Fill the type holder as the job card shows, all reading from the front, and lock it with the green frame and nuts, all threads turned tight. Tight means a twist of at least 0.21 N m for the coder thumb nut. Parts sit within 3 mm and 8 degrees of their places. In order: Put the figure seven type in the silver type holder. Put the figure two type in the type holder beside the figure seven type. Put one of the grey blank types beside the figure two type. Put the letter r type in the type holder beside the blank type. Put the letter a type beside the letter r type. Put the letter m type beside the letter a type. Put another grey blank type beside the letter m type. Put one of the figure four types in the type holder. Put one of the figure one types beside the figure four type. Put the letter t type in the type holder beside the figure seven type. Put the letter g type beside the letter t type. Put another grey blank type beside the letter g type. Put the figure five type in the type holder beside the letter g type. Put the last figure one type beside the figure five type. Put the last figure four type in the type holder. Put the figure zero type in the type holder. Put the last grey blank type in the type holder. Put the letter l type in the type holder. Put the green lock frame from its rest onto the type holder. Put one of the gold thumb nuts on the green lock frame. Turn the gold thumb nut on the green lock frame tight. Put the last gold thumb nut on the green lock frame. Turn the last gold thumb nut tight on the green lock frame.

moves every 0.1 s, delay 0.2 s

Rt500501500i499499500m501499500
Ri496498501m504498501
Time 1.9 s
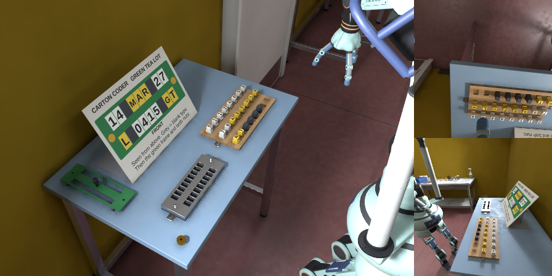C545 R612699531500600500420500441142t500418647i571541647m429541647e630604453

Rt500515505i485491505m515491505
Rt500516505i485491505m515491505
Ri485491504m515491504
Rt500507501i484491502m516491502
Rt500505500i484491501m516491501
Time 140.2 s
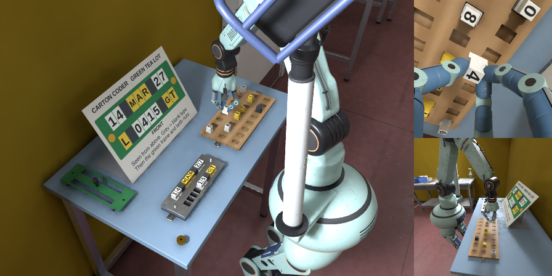C545 R512740527500600500414500551011t500475647i507504646m494504646e548612483

R484499449
R484500449
R484500450
R484500449
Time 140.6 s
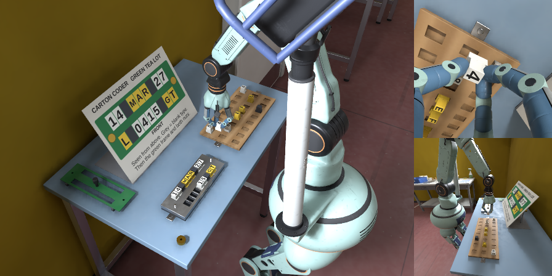C545 R506740504500600500414500551011t500475647i507504646m494504646e548608473

R484500448
R484500450
R483500450
R483501448
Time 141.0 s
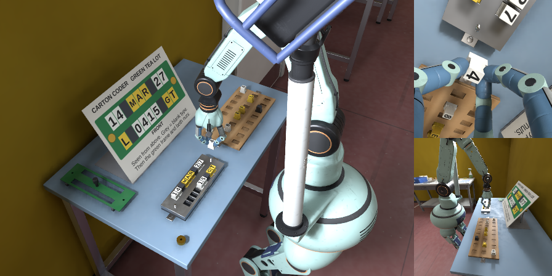C545 R499740481500600501414500551011t500475647i507504646m494504646e546607466

R484501449
R484501452
R485503456
R490507470
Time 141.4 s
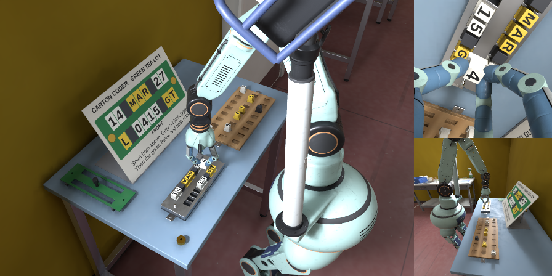C545 R492740459500600501414500551011t500475647i507504646m494504646e543607459

R495511483
R497513494
R499514499
R500511500
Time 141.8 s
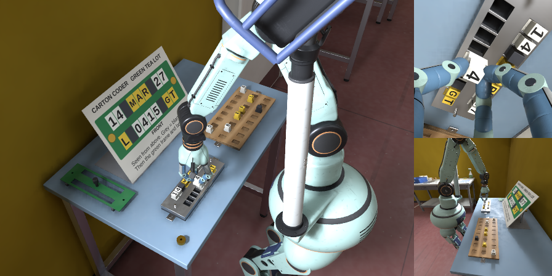C545 R488743445500600500414500551011t500475647i507504646m494504646e537610454

R500508500
R500504500
hold
hold
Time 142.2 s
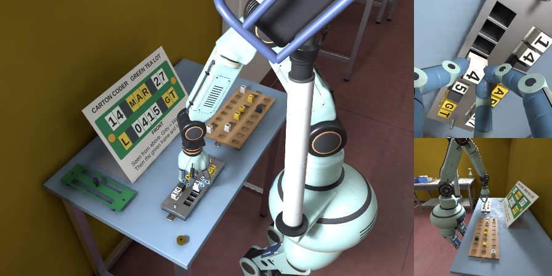C545 R488747445500600500414500551011t500475647i507504646m494504646e533612454

hold
R500501500501502499500
R500502500502503499500
R500504500501502499500
R500505500
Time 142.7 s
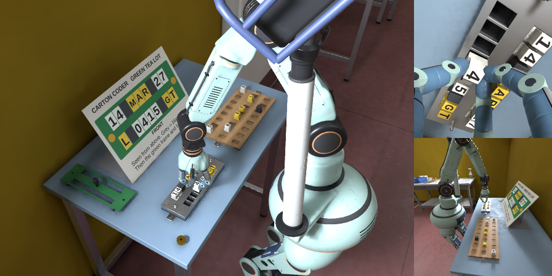C545 R488748445501600500415501552011t500475647i507504646m494504646e532612454

R500505500
R500505500
R500506500
R500506500
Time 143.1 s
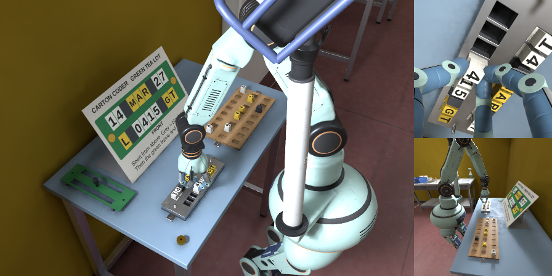C545 R488750445502600501416501554011t500475647i507504646m494504646e530613453

R500504500
hold
hold
Rt500497500i501501500m498501500
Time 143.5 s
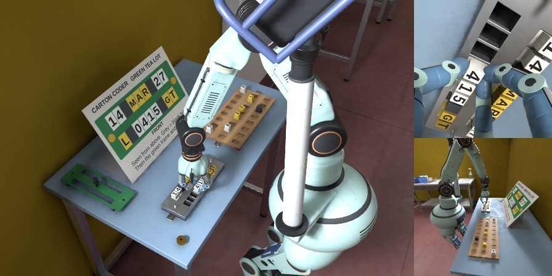C545 R488753445502600501415501553011t500475647i507504646m494504646e528615453

Rt500487500i506504500m494504500
Rt500489499
Rt500489499i506503500m494503500
Rt500492499m495502500
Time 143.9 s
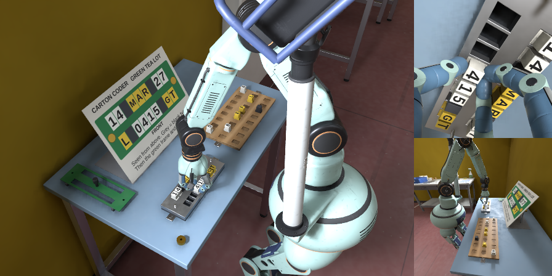C545 R488753445502600501416501553016t500471647i508505646m493505646e528615453

Rt500496500m497501500
Rt500499501i500500501
Rm500499501
Rt500501500
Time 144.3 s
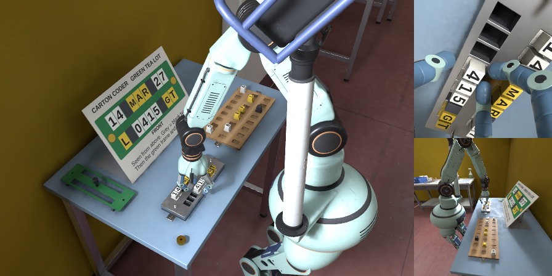C545 R488753445502600501416501553033t500459646i514508646m486508646e528615453

Rt500501500
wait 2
R500493500
R500486501
R501480505
R502479511
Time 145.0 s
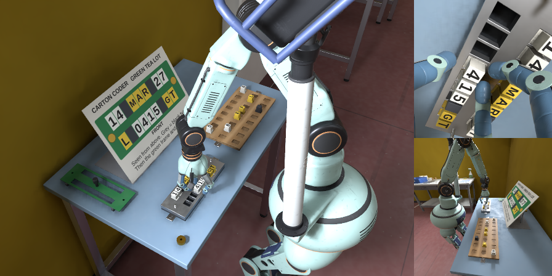C545 R488751445502600501416501554031t500460647i513508647m487507647e529614453

R503485524
R505492537
R506496546
R507499548500499500500
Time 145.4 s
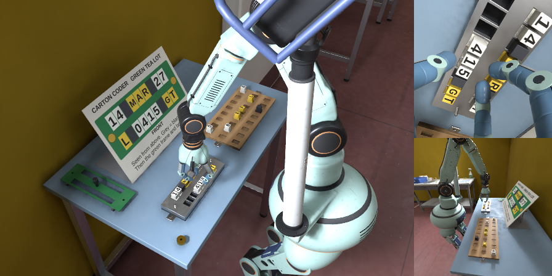C545 R489743450501600501416501553031t500460647i513508647m487507647e537610456

R507501548
R507501549
R507500549
R507500549501499501500
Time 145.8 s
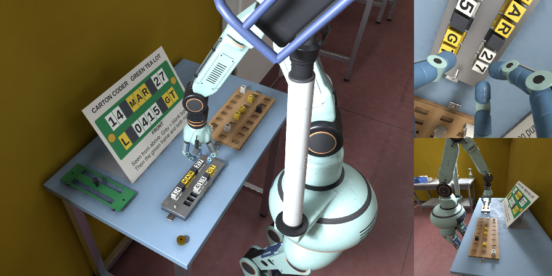C545 R491742471501600500415501553031t500460647i513508647m487507647e540609464

R507500549
R507501549500500500500
R507502549
R506504549501499500500
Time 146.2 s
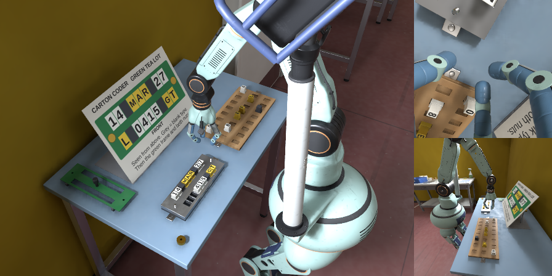C545 R494742490500600500415500552031t500460647i513508647m487507647e541610471

R506509541501499500500
R505514529
R502517516
R500518505
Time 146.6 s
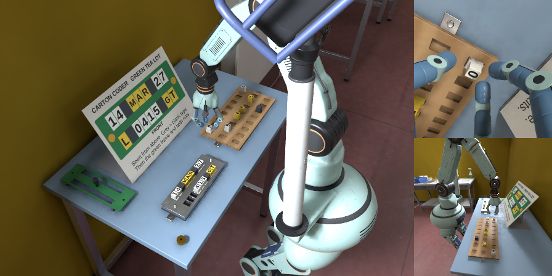C545 R497744512500600499414500551031t500460647i513508647m487507647e540614480

R500515501
R500511499
hold
hold
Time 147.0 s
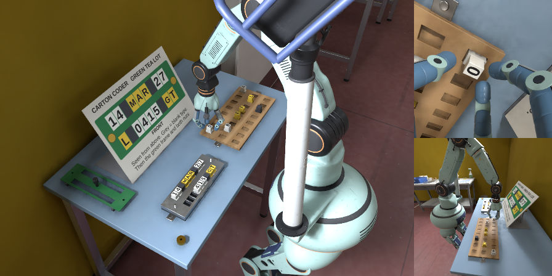C545 R497752517500600499414500551031t500460647i513508647m487507647e536619485

R500500500
hold
Rt500510500i492495499m508496498
Rt500514500
Rt500513500
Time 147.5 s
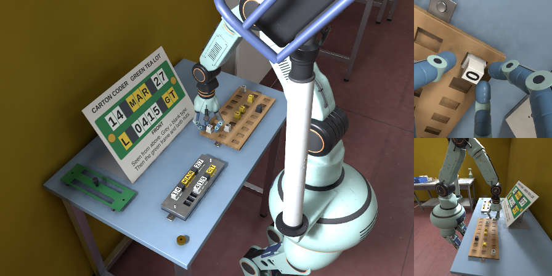C545 R497753517500600500414500551031t500461647i513508647m487507647e535619486

Ri497498499
Rt500505499
Rt500507498i497498498
Rt500509497i495497497m503498499
Rt500510497i494496496m504496499
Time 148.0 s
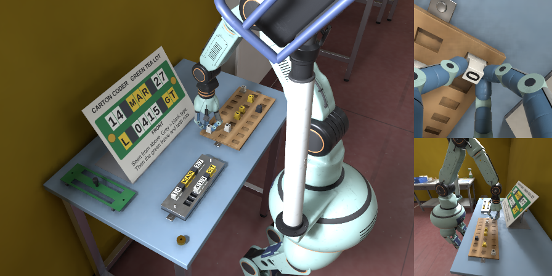C545 R497753517500600500414500551013t500473647i507504647m493505646e535619486

Rt500510496i493494494m506494497
Rt500510496i493492494m507492496
Ri492490493m509490494
hold
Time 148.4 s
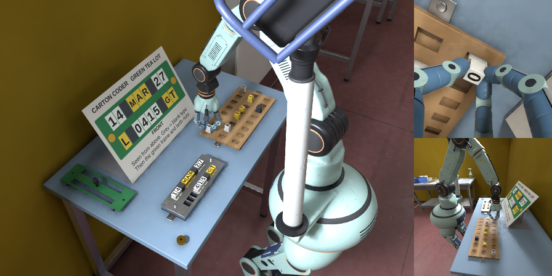C545 R497753517500600500414500551011t500475647i506505646m493505647e535619486

hold
R500491500
R500481500t500501500i498500500m501499499
R500474496t500503499i497500500m501499498
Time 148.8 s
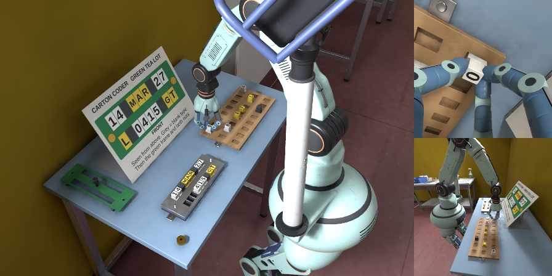C545 R497753517500600500414500551011t500474647i507503645m494503646e535619486

R498472489t500504499i496499500
R495480476t500507497i497499499
R493489464t500508497i499498499m503498497
R493496456t500509496i499497497m503498498
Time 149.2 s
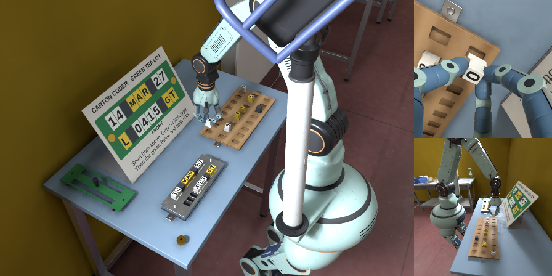C545 R497742513500600500414500551013t500474647i506505647m493505646e541614480

R492499452t500510496i498495496m505496497
R492500451i497493495m506493497
R492500452i496490495m506491497
R492500452t500509497i494488495m505490498
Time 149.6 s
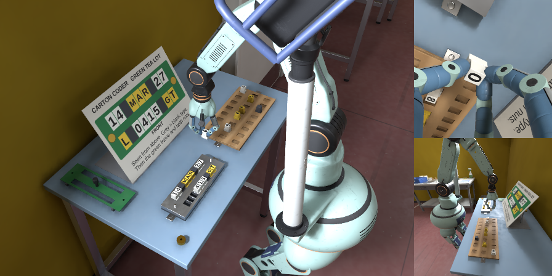C545 R494740494500600500414500551012t500476646i507506646m493506646e542610472

R492500451i494489496m505489497
R491500452
R491500452
R492500452
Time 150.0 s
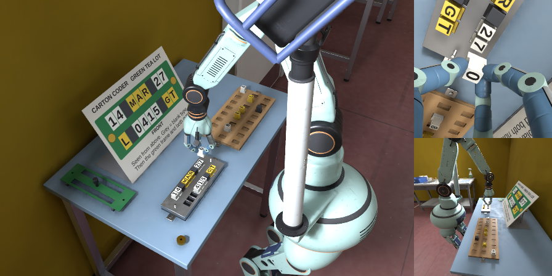C545 R490740472500600501414500551011t500474647i507502646m494503647e542609464

R492501452
R492502454
R493503460
R495506472
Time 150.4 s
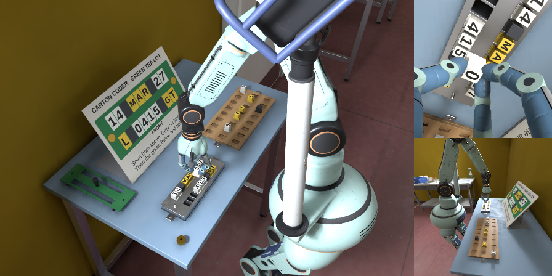C545 R487740451500600501414500551011t500473647i507502646m494502647e539609457

R497510484
R498513494
R499514499
R500512500
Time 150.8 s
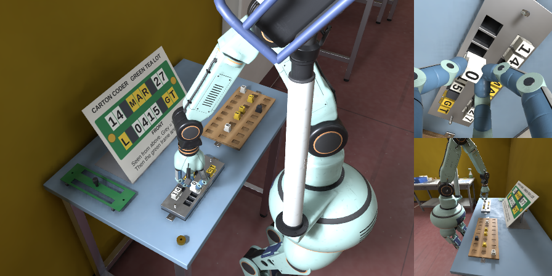C545 R485743440500600500414500551011t500473647i507502646m494502647e535611452

R501508500
R500504500
R500501500
hold
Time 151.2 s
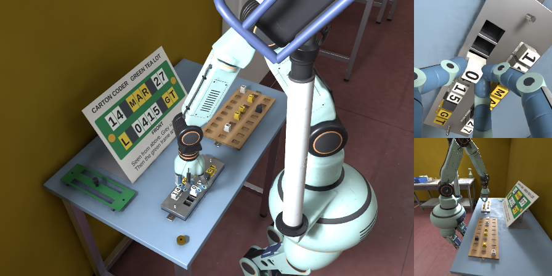C545 R485748440500600500414500551011t500473647i507502646m494502647e531613452

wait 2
R500501501501503500500
R500502502502505499500
R500504501502503499500
R499505500
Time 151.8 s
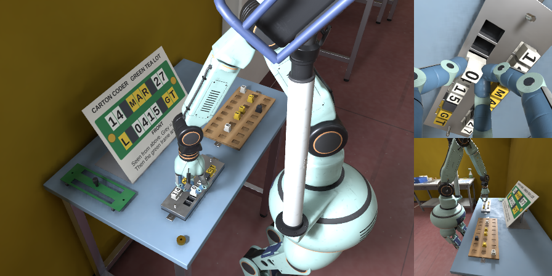C545 R485748440500600500415500553011t500473647i507502646m494502647e531613452

R500505499
R500506500
R500506500
R500505500
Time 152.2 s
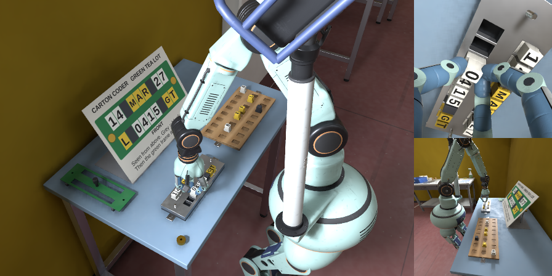C545 R485750441501600502417500555011t500473647i507502646m494502647e529614451

R501504500
hold
hold
R500500500t500499500i502501500m499501500
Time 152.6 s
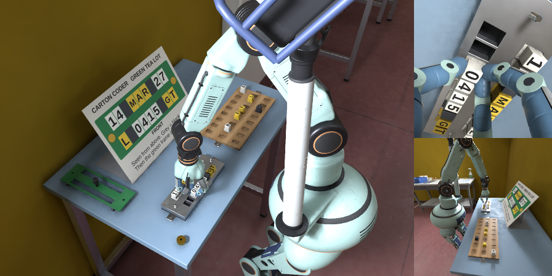C545 R485752441501600502417500555011t500473647i507502646m494502647e527615451

Rt500487499i506504500m494504500
Rt500489498
Rt500489498i506503500m493503500
Rt500492499i504502500m495502500
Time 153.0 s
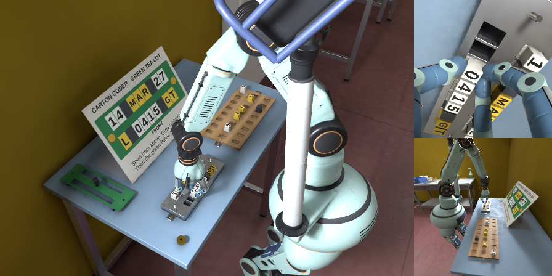C545 R485752441501600502417500555015t500470647i509503646m493504647e527615451

Rt500497501i502502500
Rt500500501i500501500m499501500
Rt500502501i499501501
Rt500502500
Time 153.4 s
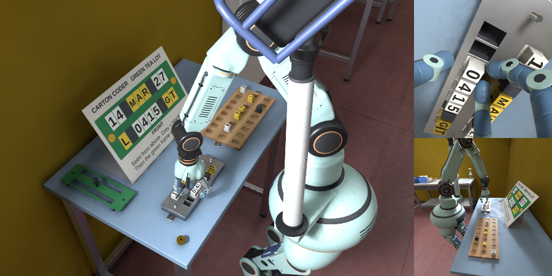C545 R485752441501600502417500555033t500458646i514506646m487507647e527615451

hold
hold
R500493500
R500486501
R502481504
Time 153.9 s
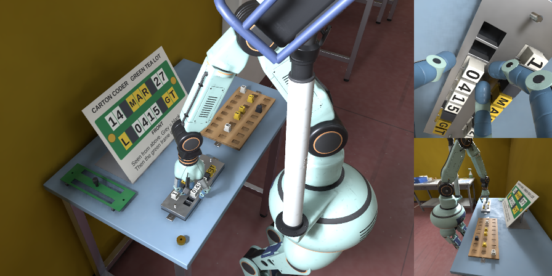C545 R485752441501600502417500555031t500460646i514507647m487507647e527615451

R506479510
R513484522
R520492534
R524497540
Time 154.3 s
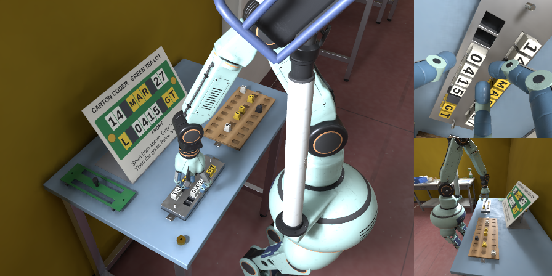C545 R486745443501600502416500555031t500460646i514507647m487507647e534611453

R526499544500499500500
R526500544
R526500545
R526500545
